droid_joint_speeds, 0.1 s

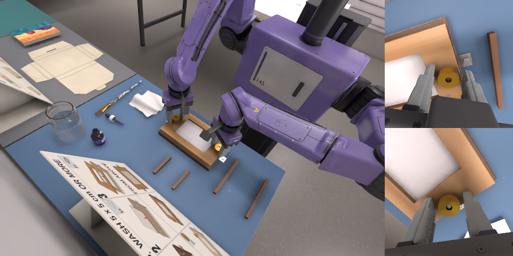R joints 161 -6 4 129 18 -36 120, 392 -212 828, 0 0 -100, 93 -37 0, 42. L joints 102 18 78 111 -54 -94 -82, 374 -20 826, 0 0 -100, 37 93 0, 42. Torso joints 630. Base. Camera 760 119 1395, -52 -35 -78, -68 72 13

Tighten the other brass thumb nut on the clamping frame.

[-0.04, 0.43, 0.15, 0.01, -0.87, -0.02, -1.37, 0.55, 0.39, -0.12, -0.33, 0.00, 0.13, 0.43, 1.88, 0.55, -0.001, 0.000, 0.000, 0.00]
